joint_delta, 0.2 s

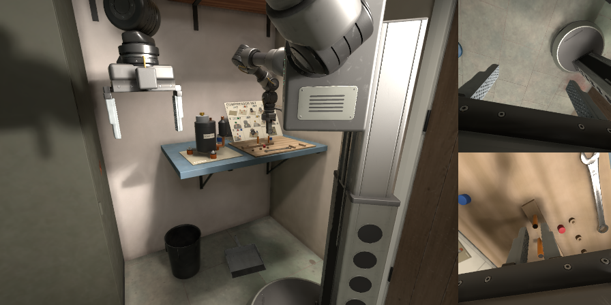R joints 108 39 112 110 54 2 100, 201 -657 94, 0 0 -100, -39 92 0, 21. L joints 135 44 -126 133 -67 22 -53, 401 300 283, 0 0 -100, -73 -69 0, 110. Torso joints 796. Base. Camera 145 687 356, 22 -93 -28, -97 -22 -3

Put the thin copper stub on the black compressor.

R477511530487490485507500 L500499500500500500500500 B500500500
